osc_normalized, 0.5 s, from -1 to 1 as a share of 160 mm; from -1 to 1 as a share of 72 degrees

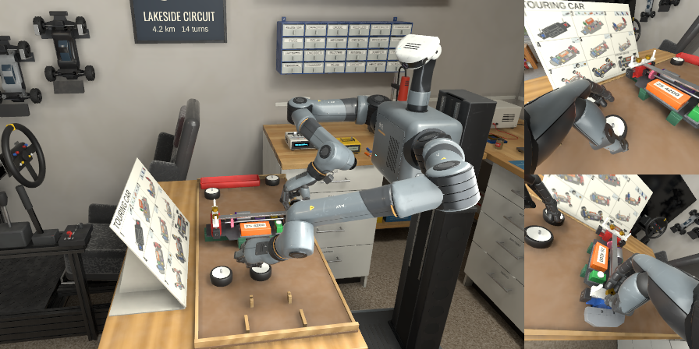R 446 78 112, 0 0 -100, 96 -30 0, 9, tips 15 34 122, 25 58 123, 6 60 123, -14 43 56. L 577 267 71, -13 -56 -82, -98 22 0, 78, tips 17 1 123, 28 -94 125, 6 -94 125, -13 -40 66. Base. Camera 670 1166 737, -10 -91 -41, -99 10 1

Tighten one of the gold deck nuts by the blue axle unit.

[-0.012, -0.001, 0.001, 0.007, 0.002, 0.040, 1.00, 0.010, -0.001, 0.001, 0.000, 0.000, 0.000, 0.000, 0.000, 0.000, 0.000, 0.000, 0.000, 0.005, -0.005, 0.000, 0.000, 0.000, 0.000, -0.63, 0.000, 0.000, 0.000, 0.000, 0.000, 0.000, 0.000, 0.000, 0.000, 0.000, 0.000, 0.000, 0.000, 0.000, 0.000]
